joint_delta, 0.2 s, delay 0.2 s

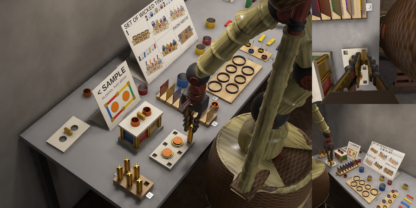R joints -17 -21 41 133 0 27 103, 280 79 115, 0 0 -100, -100 -9 0, 15. Torso joints 258. Base. Camera -300 985 1398, 44 -52 -74, -75 -66 2

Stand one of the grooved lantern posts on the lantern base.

R500508511497500484501493 B500500500
